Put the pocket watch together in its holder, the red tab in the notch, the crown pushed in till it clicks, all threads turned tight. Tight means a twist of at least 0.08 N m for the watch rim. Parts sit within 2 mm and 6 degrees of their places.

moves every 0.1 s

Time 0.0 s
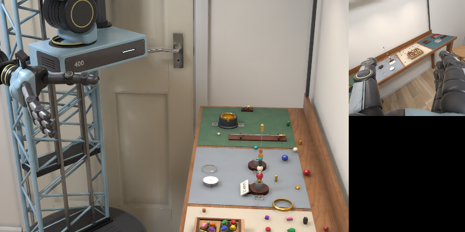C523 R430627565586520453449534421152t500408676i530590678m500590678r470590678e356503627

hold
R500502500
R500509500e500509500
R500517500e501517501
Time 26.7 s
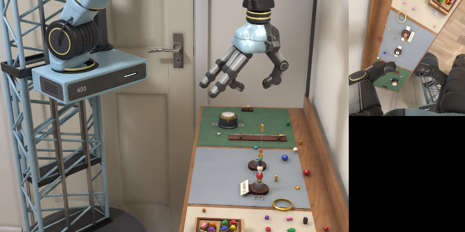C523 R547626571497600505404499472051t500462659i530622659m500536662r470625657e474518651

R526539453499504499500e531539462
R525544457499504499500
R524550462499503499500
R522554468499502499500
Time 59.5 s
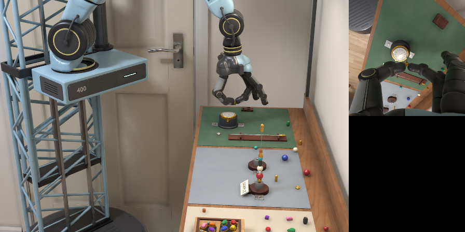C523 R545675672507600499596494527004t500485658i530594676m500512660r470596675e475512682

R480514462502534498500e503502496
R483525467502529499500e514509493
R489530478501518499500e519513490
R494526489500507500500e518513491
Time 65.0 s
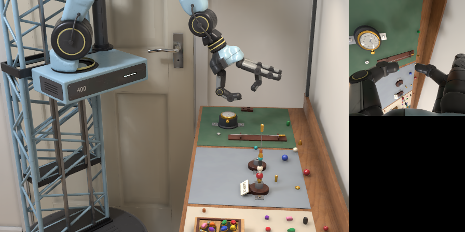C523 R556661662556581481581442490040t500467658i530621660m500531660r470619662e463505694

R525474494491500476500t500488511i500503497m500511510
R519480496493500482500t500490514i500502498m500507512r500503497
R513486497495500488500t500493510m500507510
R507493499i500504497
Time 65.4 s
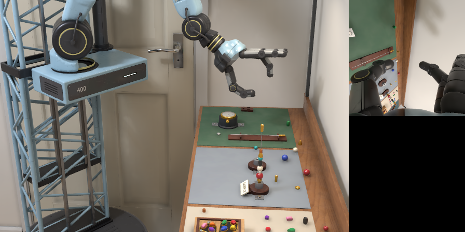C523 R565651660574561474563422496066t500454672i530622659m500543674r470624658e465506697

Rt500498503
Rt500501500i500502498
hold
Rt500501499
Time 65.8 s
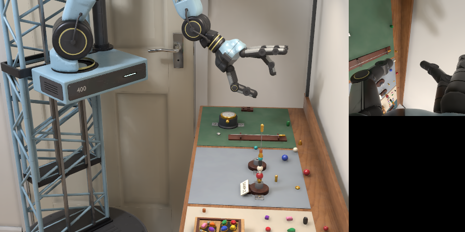C523 R566651660575560473562421497070t500452675i530625656m500546676r470624657e465506698

hold
hold
hold
hold
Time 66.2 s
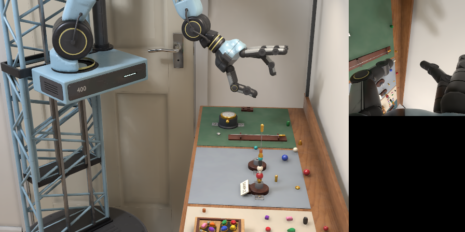C523 R566651660575560473562421497070t500453675i530625656m500546676r470624657e465506698

hold
hold
hold
hold
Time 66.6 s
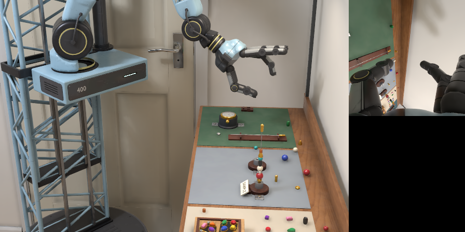C523 R566651660575560473562421497070t500453674i530625656m500546676r470624657e466506698

done
